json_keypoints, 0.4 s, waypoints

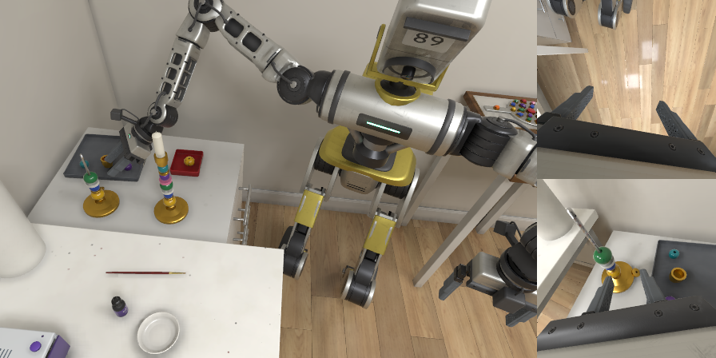R 303 -645 107, 56 -52 -65, -68 -73 1, 46. L 373 265 218, 0 0 -100, 0 100 0, 110. Base. Camera 789 -37 819, -65 -21 -73, -38 92 8
{"right": {"points": [236.0, -582.5, 184.6, 325.3, -621.3, 107.0, 279.9, -669.7, 107.3]}, "left": {"points": [372.8, 265.3, 338.0, 372.9, 330.2, 218.0, 372.9, 200.2, 218.1]}, "base": [0.0, 0.0, 0.000]}

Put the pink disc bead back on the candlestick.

{"right": {"points": [129.2, -617.9, 134.7, 208.5, -675.2, 57.7, 153.7, -712.7, 57.8]}, "left": {"points": [372.8, 265.1, 338.1, 372.9, 330.1, 218.1, 372.9, 200.1, 218.1]}}
